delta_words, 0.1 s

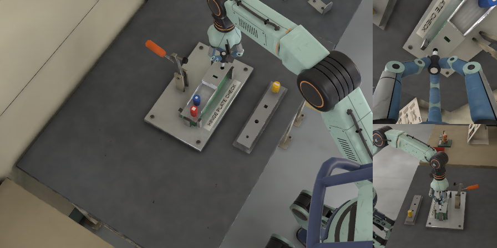R 60 1169 764, 0 100 0, -93 0 37, 16, tips 0 -17 145, 13 8 144, -14 8 145. Base. Camera 1314, -4 91 42, 100 4 0

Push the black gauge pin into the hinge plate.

R left 1 down 3 tipaway 1 close 15t500515492i481489487m517490490 B500500500
